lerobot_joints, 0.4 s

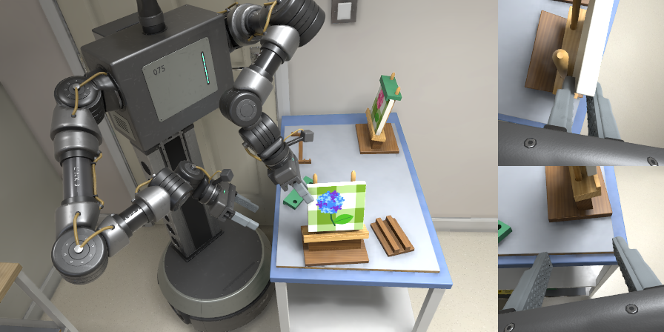R joints 62 36 -93 137 -34 -69 -88, 434 -67 133, 63 46 -62, 70 -68 21, 66. L joints 114 -12 -120 98 -74 -5 66, 546 25 215, 47 23 -85, 70 -69 21, 14. Torso joints 749. Camera 954 -467 894, -59 46 -66, 69 71 -11
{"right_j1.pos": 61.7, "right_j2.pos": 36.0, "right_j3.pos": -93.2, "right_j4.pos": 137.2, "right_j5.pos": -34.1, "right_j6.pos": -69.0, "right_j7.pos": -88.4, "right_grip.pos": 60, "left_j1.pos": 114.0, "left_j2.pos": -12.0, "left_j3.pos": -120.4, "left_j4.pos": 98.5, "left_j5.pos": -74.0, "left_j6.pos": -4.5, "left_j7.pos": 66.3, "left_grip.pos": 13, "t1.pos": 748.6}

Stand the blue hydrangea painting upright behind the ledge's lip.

{"right_j1.pos": 61.7, "right_j2.pos": 36.0, "right_j3.pos": -93.2, "right_j4.pos": 137.2, "right_j5.pos": -34.1, "right_j6.pos": -69.0, "right_j7.pos": -88.5, "right_grip.pos": 60, "left_j1.pos": 112.1, "left_j2.pos": -12.2, "left_j3.pos": -121.6, "left_j4.pos": 98.9, "left_j5.pos": -73.7, "left_j6.pos": -6.6, "left_j7.pos": 67.3, "left_grip.pos": 0, "t1.pos": 748.6}
